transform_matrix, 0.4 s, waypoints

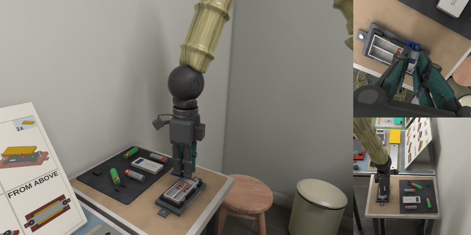R 523 -218 865, 1 0 -100, -17 -99 0, 16. Camera 420 280 1186, 23 -92 -33, -97 -24 -1
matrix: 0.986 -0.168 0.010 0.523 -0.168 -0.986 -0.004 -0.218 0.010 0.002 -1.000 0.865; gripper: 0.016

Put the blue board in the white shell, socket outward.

matrix: 0.936 -0.351 0.005 0.495 -0.351 -0.936 0.000 -0.216 0.005 -0.002 -1.000 0.859; gripper: 0.010
